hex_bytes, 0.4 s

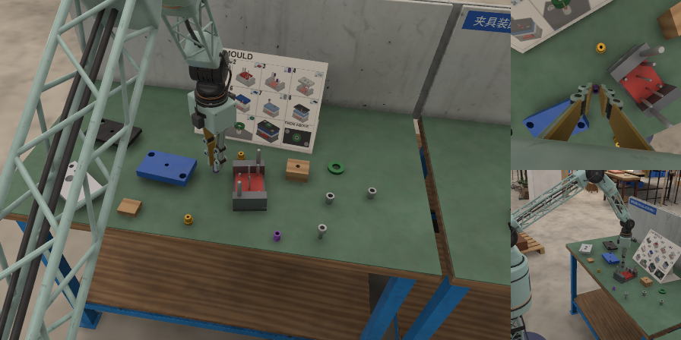R -103 884 905, 0 100 1, 67 1 -74, 19. Base. Camera 943, 2 71 70, 100 -2 0

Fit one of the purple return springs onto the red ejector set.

7CEA745437FF7E955DEB9800800800
